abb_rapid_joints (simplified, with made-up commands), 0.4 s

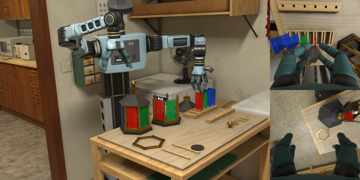R joints 116 39 -97 78 -72 103 130, 524 -218 374, 0 0 -100, 0 100 0, 112, tips 19 -66 131, 19 66 131, -19 66 131, -19 -66 131. L joints 94 75 -100 113 -90 83 -33, 429 326 168, 1 -3 -100, 34 -94 4, 19, tips 19 18 131, 19 -18 131, -19 -17 131, -19 17 131. Torso joints 758. Base. Camera 1913 -742 616, -89 39 -24, 42 91 -6
T_ROB_R: MoveAbsJ [116.5,38.8,-97.3,77.8,-71.7,103.5,129.8], v10, fine, tool0;
T_ROB_R: g_MoveTo 111.7;
T_ROB_R: Set_thumb [18.6,-65.8,131.2];
T_ROB_R: Set_index [18.6,65.7,131.2];
T_ROB_R: Set_middle [-18.6,65.7,131.2];
T_ROB_R: Set_ring [-18.6,-65.7,131.2];
T_ROB_L: MoveAbsJ [94.4,75.3,-99.7,113.0,-90.2,82.8,-32.7], v10, fine, tool0;
T_ROB_L: g_MoveTo 18.9;
T_ROB_L: Set_thumb [18.7,17.6,131.1];
T_ROB_L: Set_index [18.6,-17.5,131.0];
T_ROB_L: Set_middle [-18.6,-17.1,131.2];
T_ROB_L: Set_ring [-18.6,16.8,130.6];
Set_torso [757.8];
Set_base [0.0,0.0,0.0];

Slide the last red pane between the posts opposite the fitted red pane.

T_ROB_R: MoveAbsJ [116.5,38.9,-97.3,77.8,-71.7,103.5,129.8], v10, fine, tool0;
T_ROB_L: MoveAbsJ [94.2,75.3,-99.8,113.0,-90.6,82.6,-32.6], v10, fine, tool0;
T_ROB_L: g_MoveTo 19.4;
T_ROB_L: Set_thumb [18.7,17.5,131.1];
T_ROB_L: Set_index [18.6,-18.0,130.9];
T_ROB_L: Set_middle [-18.6,-17.4,131.3];
T_ROB_L: Set_ring [-18.6,16.7,130.5];
